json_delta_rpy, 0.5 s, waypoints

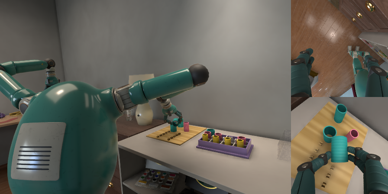R 434 -437 96, 51 -28 -81, -6 -95 30, 36, tips 0 -27 145, 12 26 146, -12 26 147. L 376 379 300, 0 0 -100, 0 -100 0, 126, tips 0 75 145, 12 -74 147, -12 -74 147. Base. Camera -668 -456 404, 98 18 -12, 17 -98 -7

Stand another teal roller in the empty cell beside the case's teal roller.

{"right": {"position": {"x": 3.5, "y": -55.7, "z": 10.9}, "rotation": {"roll": -22.2, "pitch": 9.8, "yaw": 25.0}, "grip": 0.17, "thumb": {"thumb_x": 0.0, "thumb_y": 16.5, "thumb_z": -5.5}, "index": {"index_x": 0.0, "index_y": -12.5, "index_z": -3.5}, "middle": {"middle_x": 0.0, "middle_y": -13.3, "middle_z": -3.6}}, "left": {"position": {"x": 0.3, "y": -0.2, "z": -0.2}}, "base": {"forward": -0.1, "left": 0.0, "turn_left": 0.0}}
